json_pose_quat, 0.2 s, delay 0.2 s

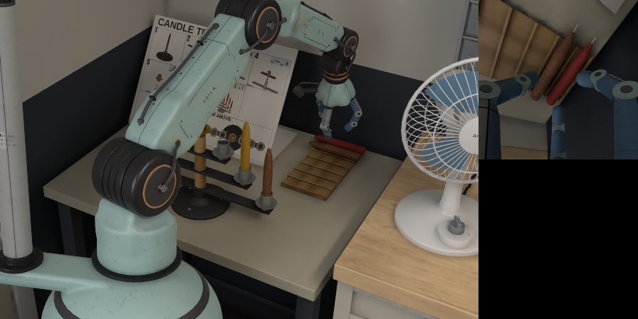R 551 -339 83, 14 -5 -99, 93 -35 15, 52, tips 0 -34 146, 29 17 146, -29 17 146. Base. Camera -1080 -330 1039, 83 12 -55, 16 -99 2
{"arm": {"position": [0.551, -0.339, 0.083], "rotation": [0.063, 0.820, 0.567, 0.042], "gripper": 0.052, "thumb": [0.000, -0.034, 0.146], "index": [0.029, 0.017, 0.146], "middle": [-0.029, 0.017, 0.146]}, "base": [0.000, 0.000, 0.000]}

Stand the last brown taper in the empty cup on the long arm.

{"arm": {"position": [0.548, -0.337, 0.041], "middle": [-0.030, 0.017, 0.146]}}
